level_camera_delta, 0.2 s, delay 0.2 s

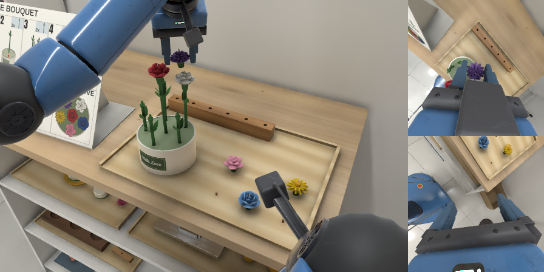R 110 391 215, 6 88 48, 79 -34 51, 94. L -51 300 638, -5 92 38, 99 0 13, 40. Base. Camera 1375, 0 62 78, 100 1 0

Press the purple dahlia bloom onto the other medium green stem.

R500500500 L483513505500492500490 B500500500
